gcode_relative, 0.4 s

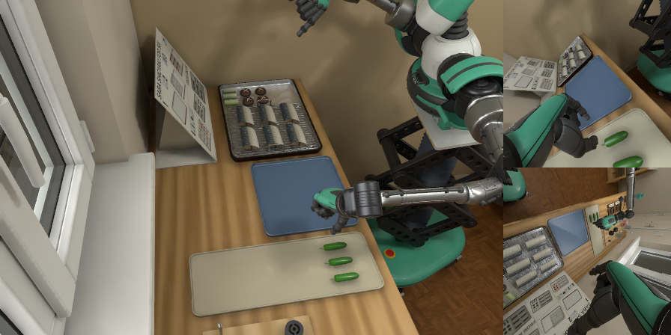R 535 33 419, 70 -22 -69, -16 88 -44, 72, tips 15 -12 123, 15 105 124, 6 43 74, -10 40 66, -21 40 59. L 466 474 86, 12 3 -99, -24 97 1, 19, tips 15 -23 124, 16 -71 126, 6 -44 74, -10 -40 66, -22 -39 60. Base. Camera 669 1104 890, -1 -72 -70, -100 1 0

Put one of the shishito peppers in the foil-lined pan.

T2 G91 G1 X-5.2 Y16.7 Z0.1 A0.6 B0.4 C-2.8 S18.9
